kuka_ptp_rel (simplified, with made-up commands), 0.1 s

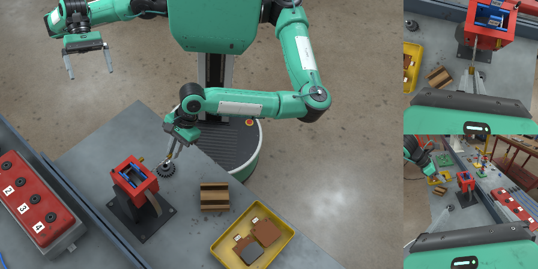R joints -4 68 41 142 -95 75 3, 441 -358 375, 77 36 -53, 53 -82 22, 110. L joints 83 14 -76 96 -113 82 42, 618 -82 228, 35 -27 -90, -60 -80 1, 13. Torso joints 626. Base. Camera 1219 79 1228, -56 -7 -83, -11 99 0

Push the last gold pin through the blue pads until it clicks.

R: PTP_REL {A1 -0.02, A2 -0.05, A3 0.02, A4 -0.03, A5 0.01, A6 0.02, A7 -0.06}
L: PTP_REL {A1 0.33, A2 -0.98, A3 -0.08, A4 -1.60, A5 0.18, A6 0.25, A7 -0.40}
L: GRIP(0.0)
